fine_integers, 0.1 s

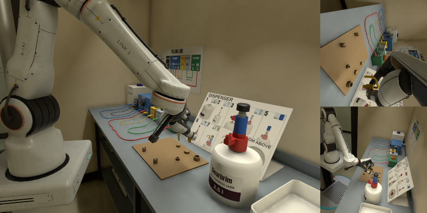R 574 40 915, 70 23 -68, -32 95 -1, 1, tips 21 50 176, 23 80 178, 9 64 89, -14 61 79, -31 59 72. Base. Camera 353 -560 1182, 17 96 -24, 99 -17 2
57435,3988,91539,-3758,22936,1515,102,2116,4993,17585,2278,8031,17771,932,6418,8944,-1423,6108,7925,-3099,5893,7213,0,0,0

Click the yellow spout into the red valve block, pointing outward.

58692,-9,95103,-3731,23126,1603,4,2404,7079,16828,2672,5939,16911,925,6411,8920,-1443,6146,7857,-3024,5847,7282,-10,-3,0
